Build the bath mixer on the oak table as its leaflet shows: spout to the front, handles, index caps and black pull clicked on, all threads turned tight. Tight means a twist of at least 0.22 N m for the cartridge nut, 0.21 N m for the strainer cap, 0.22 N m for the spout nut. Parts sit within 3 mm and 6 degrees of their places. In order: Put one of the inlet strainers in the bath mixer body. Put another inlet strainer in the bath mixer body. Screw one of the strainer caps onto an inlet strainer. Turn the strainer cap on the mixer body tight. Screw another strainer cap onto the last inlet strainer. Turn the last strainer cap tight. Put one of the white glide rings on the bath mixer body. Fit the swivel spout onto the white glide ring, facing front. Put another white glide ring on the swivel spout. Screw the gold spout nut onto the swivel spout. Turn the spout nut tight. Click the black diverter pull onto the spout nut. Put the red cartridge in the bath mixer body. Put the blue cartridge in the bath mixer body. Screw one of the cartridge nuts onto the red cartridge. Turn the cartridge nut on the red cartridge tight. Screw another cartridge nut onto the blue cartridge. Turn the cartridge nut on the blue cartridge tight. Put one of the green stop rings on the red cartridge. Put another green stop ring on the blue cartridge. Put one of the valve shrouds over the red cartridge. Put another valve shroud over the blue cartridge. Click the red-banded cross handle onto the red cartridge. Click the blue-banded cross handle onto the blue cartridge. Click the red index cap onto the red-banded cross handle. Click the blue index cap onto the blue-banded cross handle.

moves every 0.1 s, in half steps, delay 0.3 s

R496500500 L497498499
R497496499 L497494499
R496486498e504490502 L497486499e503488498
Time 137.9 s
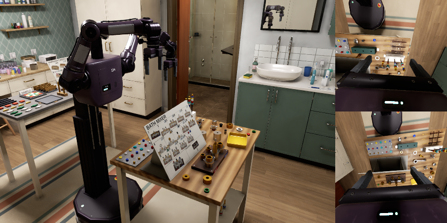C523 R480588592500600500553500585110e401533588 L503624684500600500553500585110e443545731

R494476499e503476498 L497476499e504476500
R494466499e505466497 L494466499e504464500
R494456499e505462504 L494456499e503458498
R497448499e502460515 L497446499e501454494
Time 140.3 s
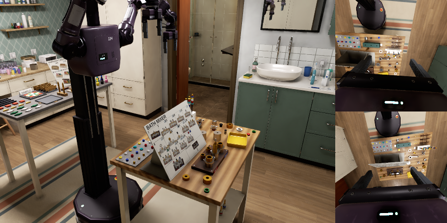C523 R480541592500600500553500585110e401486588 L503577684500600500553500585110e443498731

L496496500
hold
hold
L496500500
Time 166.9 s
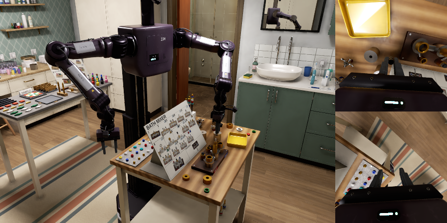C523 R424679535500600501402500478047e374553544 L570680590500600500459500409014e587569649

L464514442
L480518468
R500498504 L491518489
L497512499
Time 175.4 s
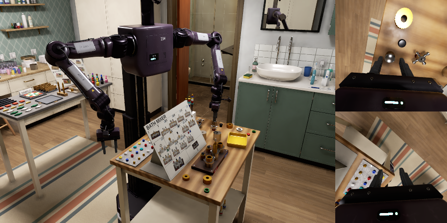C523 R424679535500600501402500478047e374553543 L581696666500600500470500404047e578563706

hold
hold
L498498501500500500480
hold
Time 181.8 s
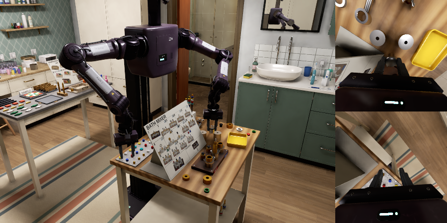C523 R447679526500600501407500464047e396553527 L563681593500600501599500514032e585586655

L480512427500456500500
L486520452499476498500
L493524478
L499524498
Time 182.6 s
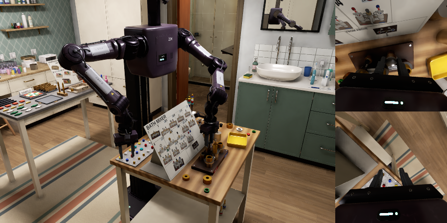C523 R447679526500600501407500464047e396553527 L555686565501600501572499569032e572592633

hold
hold
hold
hold
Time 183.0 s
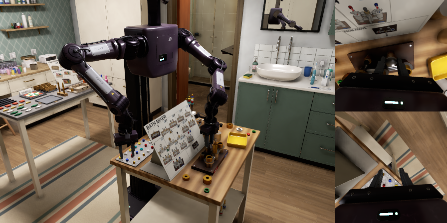C523 R447679526500600501407500464047e396553527 L555686565501600500573499569032e572592633

hold
L498500504
L498502504
L499504506
L500506504
L499508503
L499508503
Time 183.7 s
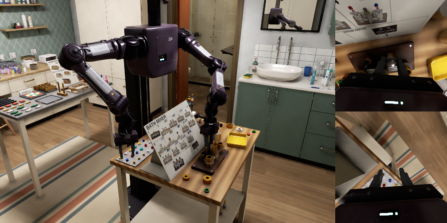C523 R447679526500600501407500464047e396553527 L555687565501600500573499569032e572593633

L499508503
L499506503
hold
hold
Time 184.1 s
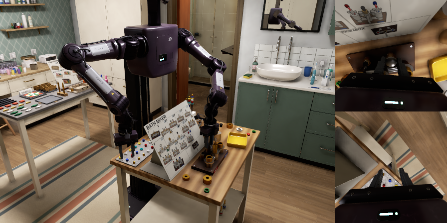C523 R447679526500600501407500464047e396553527 L555689565500600500573500569032e571593633

L499504503
L499504503500502500500
L499504503500518500500
L499504503500540500500
L499504503500572500500
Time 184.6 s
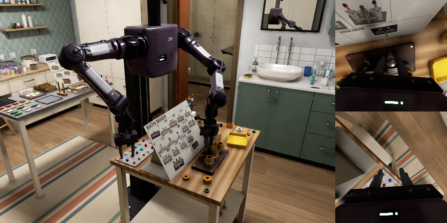C523 R447679526500600501407500464047e396553527 L555689565500600500573499569032e571593632

L499506503500598500500e507472481
L499506503500606500500
L499504503500610500500
L499504503500610500500
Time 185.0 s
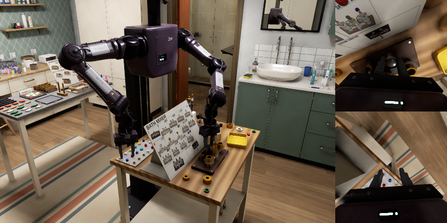C523 R447679526500600501407500464047e396553527 L555689565500600500594500534032e573589630

L499504503500610500500e500468477
L499504503500610500500
L499504503500610500500
L499504503500610500500
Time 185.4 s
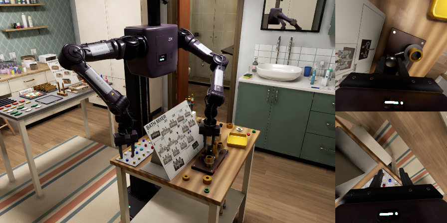C523 R447679526500600501407500464047e396553527 L555689565500600500589500454032e574583627

L499504503499610498500e492466472
L499504503499610498500
L499504503500610500500e492484484
L499504503500610500500
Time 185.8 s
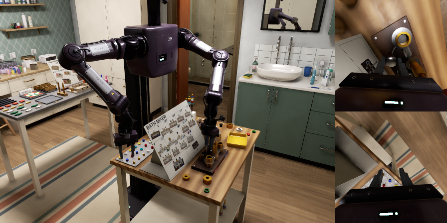C523 R447679526500600501407500464047e396553527 L555689565500600500525500403032e574575622

L499504503500610500500e489484483
L499504503500610500500e493494493
L499504503500610500500e496504498
L499504503500610500500e495502496
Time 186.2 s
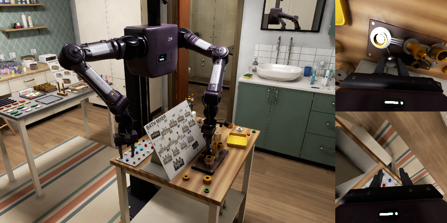C523 R447679526500600501407500464047e396553527 L555689565500600500445500417032e572570619

L499504503500610500500e495502496
L499504503500610500500e496506498
L499504503500610500500e496504498
L499504503500610500500e494504494
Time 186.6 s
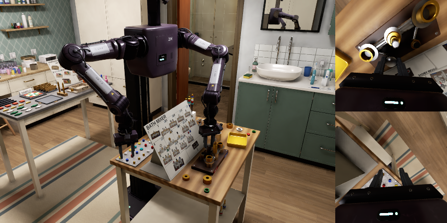C523 R447679526500600501407500464047e396553527 L555689565500600500401500485032e572570618

L499504503500604500512e495506496
L499504503500582500500
L499504503500554500500e495506496
L499504503500510500500e501522509
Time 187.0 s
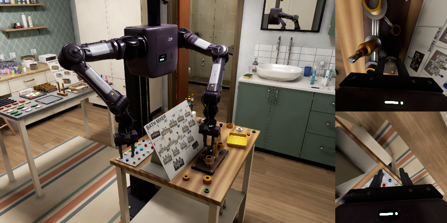C523 R447679526500600501407500465047e396553527 L555689565500600500416500555032e572570618

L499504503500468500500
L500500504500428500500
L500498504500398500500
L502498503500386500500
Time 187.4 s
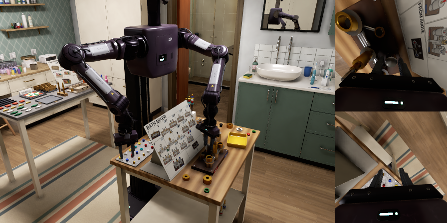C523 R447679526500600501407500465047e396553527 L555690565500600501440500580044e573573620

L500498504499386498500
L499500503499386498500
L499500503500386500500
L499498503500386500500
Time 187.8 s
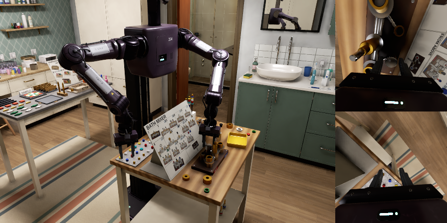C523 R447679526500600501407500464047e396553527 L555690565500600501401500516044e574580625

L499498503499386498500e494526513
L499500503499384498500
L499500503500384500500
L499498503498386501500
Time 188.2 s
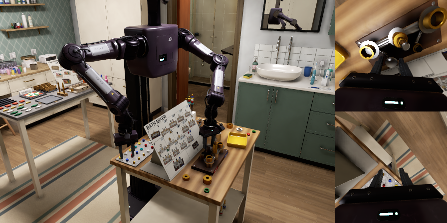C523 R447679526500600501407500465047e396553527 L555690565500600500425500434044e573587629

L499498503500386500500
L499500503500386500500
L498500501499386498500e485522507
L499498503500386500500
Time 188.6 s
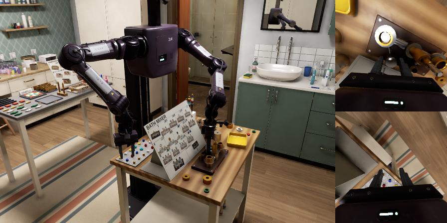C523 R447679526500600501407500464047e396553527 L555690565500600500504500400044e571594633

L499498503500386500500
L499500503500386500500
L499498503500386500500
L499498503500384500500
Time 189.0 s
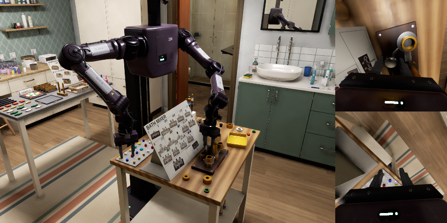C523 R447679526500600501407500464047e396553527 L555690565500600500580500440044e568600636

L499500503499386498500
L499500503499386498500
L499498503500390500483
L499498503500414500500
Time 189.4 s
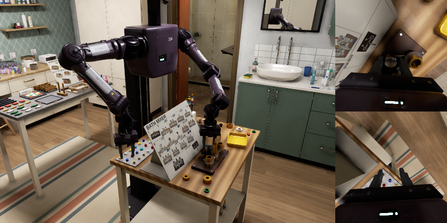C523 R447679526500600501407500464047e396553527 L555690565500600500597500524044e563606638

L499498503500446500500
L499500503500474500500
hold
hold
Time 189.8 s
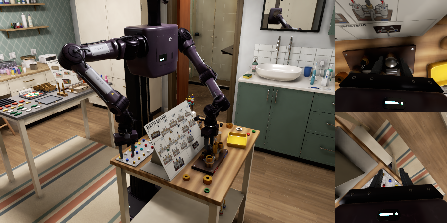C523 R447679526500600501407500464047e396553527 L555690565500600501557499582043e559610640

L500500504499500498500
hold
L500500504500500500500
hold
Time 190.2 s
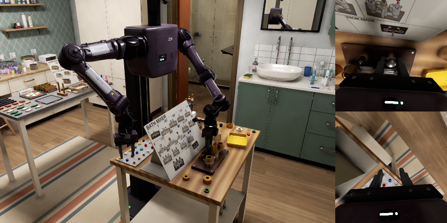C523 R447679526500600501407500464047e396553527 L555690565500600500551500586032e558611640

hold
L500500504500520500500e510488494
L500500504500544500500
L500500504500574500500
L500500504500602500500
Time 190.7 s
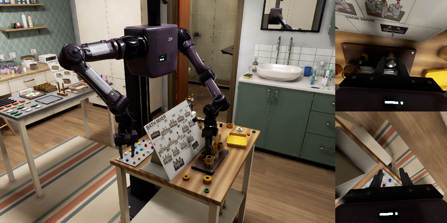C523 R447679526500600501407500464047e396553527 L555690565500600500553500585032e559610640

L500500504500614500500
L500500504500616500500
L500500504500616500500
L500500504500616500500
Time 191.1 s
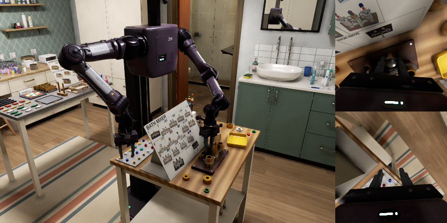C523 R447679526500600501407500464047e396553527 L555690565500600500593500538032e564605638

L500500504502616499500
L500500504502616499500
L500500504500616500500
L500500504500616500500
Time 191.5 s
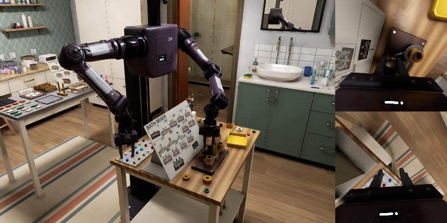C523 R447679526500600501407500464047e396553527 L555690565500600500588500453032e568600636

L500500504502616499500
L500500504500616500500e510464475
L500500504500616500500
L500500504500616500500
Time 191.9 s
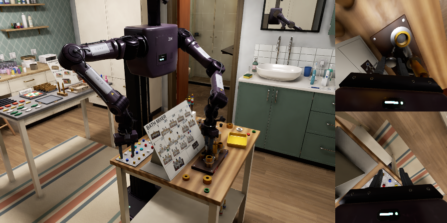C523 R447679526500600501407500464047e396553527 L555690565500600500519500402032e571594633

L500500504500616500500
L500500504499616498500
L500500504499616498500
L500500504500616500500
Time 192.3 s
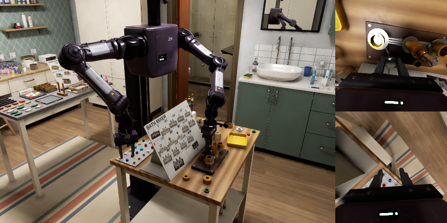C523 R447679526500600501407500464047e396553527 L555690565499600500436500423032e573586628

L500500504500616500500
L499500503499616498500
L499500503499616498500
L500500504500610500513e492476479
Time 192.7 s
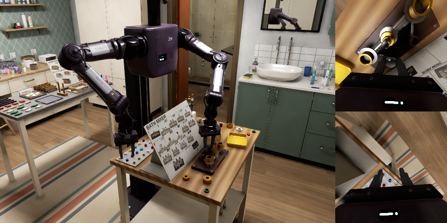C523 R447679526500600501407500464047e396553527 L555690565500600500400500501032e574579624

L500500504501584497500
L500500504499552498500
L500500504500508500500
L500498504500468500500
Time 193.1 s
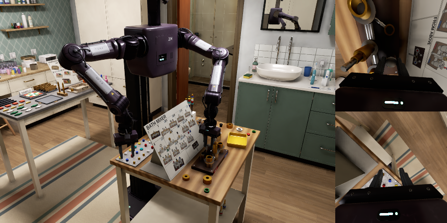C523 R447679526500600501407500464047e396553527 L555690565500600500434500575032e573573620

L498498501500428500500
L498498501499398498500
L498498501499386498500
L501498502500386500500
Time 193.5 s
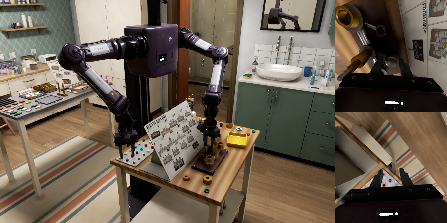C523 R447679526500600501407500464047e396553527 L555690565500600500431500572045e573575621

L499500503500386500500
L499500503500386500500
L499498503500384500500
L500498504499386498500
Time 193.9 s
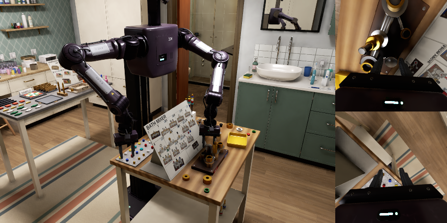C523 R447679526500600501407500464047e396553527 L555690565500600500400500494045e573583626

L498500504499386498500
L499500503500384500500
L499498503500386500500
L499498503500386500500
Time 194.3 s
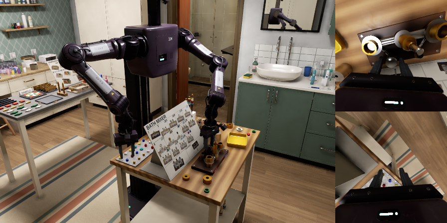C523 R447679526500600501407500465047e396553527 L555690565500600500441500419045e572590631

L499500503500386500500
L499500503499386498500
L499498503499386498500
L499498503500384500500
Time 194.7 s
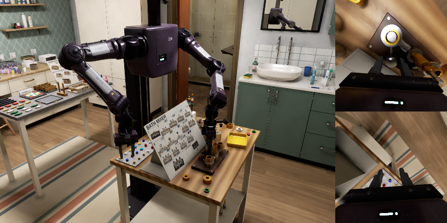C523 R447679526500600501407500464047e396553527 L555690565500600501526501403045e569597634

L499500503500386500500
L498500501500386500500
L498498501500384500500
L499498503499386498500
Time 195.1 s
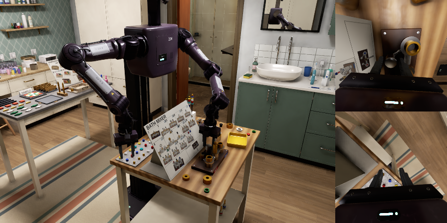C523 R447679526500600501407500464047e396553527 L555690565500600500586500449045e566602636

L500500504499386498500e481522507
L499498503498390501483
L499498503498414501500
L498498504500444500500
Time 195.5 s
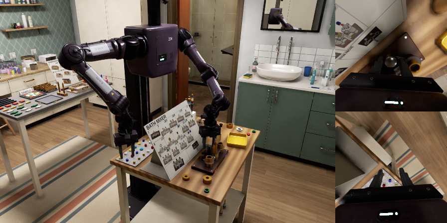C523 R447679526500600501407500464047e396553527 L555690565500600501594500534045e561608639

L499498503500474500500
hold
hold
L502498503499500498495
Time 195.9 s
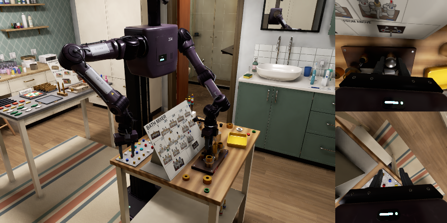C523 R447679526500600501407500465047e396553527 L555691565500600500553500584032e557612640

hold
hold
L502498503500520500500
L502498503500544500500
L502498503500574500500
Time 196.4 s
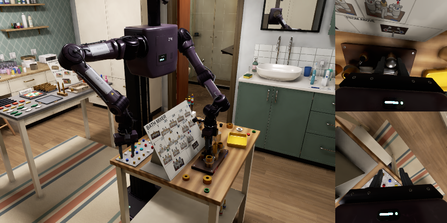C523 R447679526500600501407500465047e396553527 L555691565500600500551500586032e557612641

L502498503500602500500
L501498502500614500500
L501498502500616500500
L501498502500616500500
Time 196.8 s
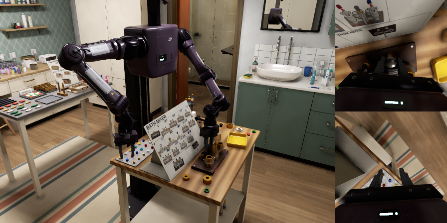C523 R447679526500600501407500464047e396553527 L555691565500600500588500548032e561609639

L501498502499616498500
L501498502500616500500e523466483
L499498503500616500500
L499498503500616500500
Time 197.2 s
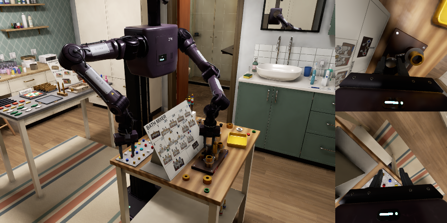C523 R447679526500600501407500464047e396553527 L555691565500600500593500462032e566603637

L499498503500614500500
L499498503500614500500
L499498503500616500500
L499498503500614500500
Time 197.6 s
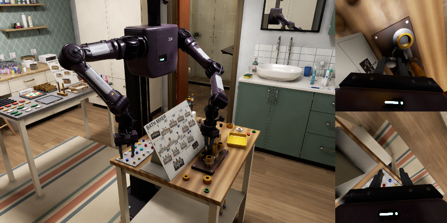C523 R447679526500600501407500464047e396553527 L555691565500600500529500404032e570596634

L499498503500614500500
L500498504500616500500
L500498504500616500500
L500498504500614500500
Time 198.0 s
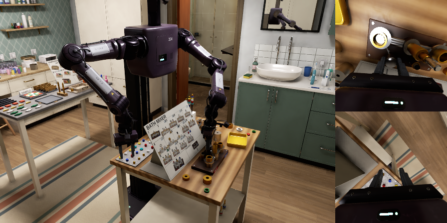C523 R447679526500600501407500464047e396553527 L555691565500600500445500417032e572590630

L500498504500614500500e501462476
L500498504500614500500
L500498504500616500500
L500498504500616500500
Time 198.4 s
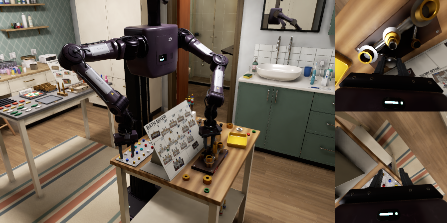C523 R447679526500600501407500465047e396553527 L555691565500600500400500490032e573583626

L500498504500610500513
L500498504500584500500
L500498504500552500500
L500498504500508500500
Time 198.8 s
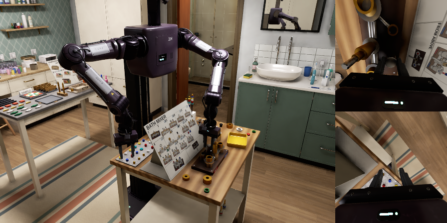C523 R447679526500600501407500464047e396553527 L555691565500600500429500570032e573575621

L498498501500466500500
L500498500500426500500
L499498503500398500500
L500500504500388500500
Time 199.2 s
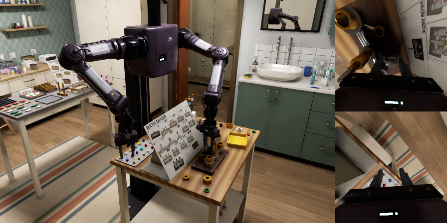C523 R447679526500600501407500464047e396553527 L555691565500600500440500580045e573573620

L499500503499386498500
L499498503499386498500
L499498503500386500500
L500500504500384500500
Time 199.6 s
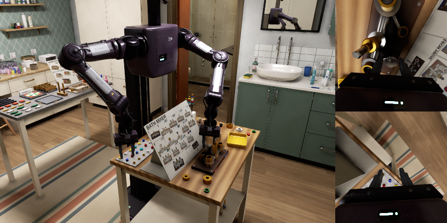C523 R447679526500600501407500464047e396553527 L555691565500600500400500505045e573582625

L499500503500384500500
L498498501500386500500
L499498503499386498500
L500498504499386498500
